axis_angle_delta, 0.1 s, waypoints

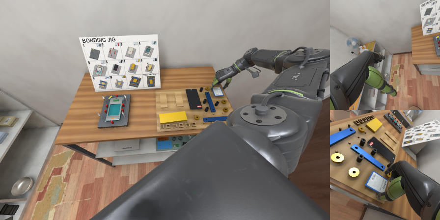R 304 -620 40, 1 1 -100, 52 86 1, 43, tips 15 7 125, 15 87 126, 6 44 75, -10 40 66, -21 39 59. L 401 368 479, 0 0 -100, -100 0 0, 96, tips 15 12 123, 21 -106 124, 4 -106 125, -13 -107 122, -28 -104 102. Base. Head -37 56. Camera 78 -43 581, 45 -33 -83, -60 -80 0

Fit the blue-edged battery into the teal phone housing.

right position: 0.0 0.3 0.0; gripper: 4.3; thumb: 0.0 0.0 0.0; index: 0.0 0.0 0.0; middle: 0.0 0.0 0.0; ring: 0.0 0.0 -0.1; little: 0.0 0.0 0.0
left position: 0.0 0.0 0.0; rotation: -0.99 -0.11 0.09 0.1
base: 0.0 0.0 0.0
head: 0.3 -0.1
